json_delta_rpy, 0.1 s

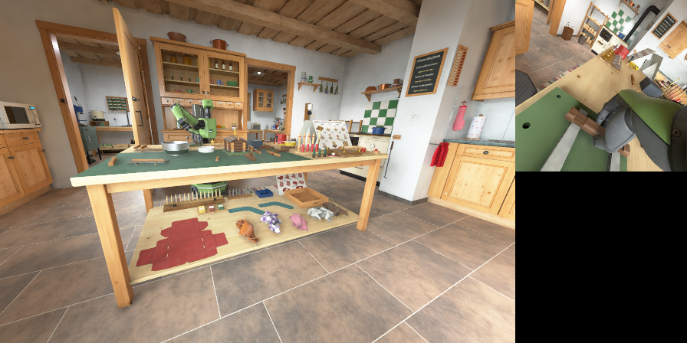R 485 -368 792, 4 4 -100, 36 93 5, 15, tips 15 31 124, 24 61 125, 6 62 125, -10 43 55. Base. Camera 2132 -1091 988, -70 66 -27, 68 73 2

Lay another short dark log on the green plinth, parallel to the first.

{"arm": {"grip": 0.00, "thumb": {"thumb_x": -1.1, "thumb_y": -8.0, "thumb_z": 3.2}, "index": {"index_x": 0.3, "index_y": 3.2, "index_z": 1.2}, "middle": {"middle_x": 0.6, "middle_y": 4.1, "middle_z": 1.5}}}
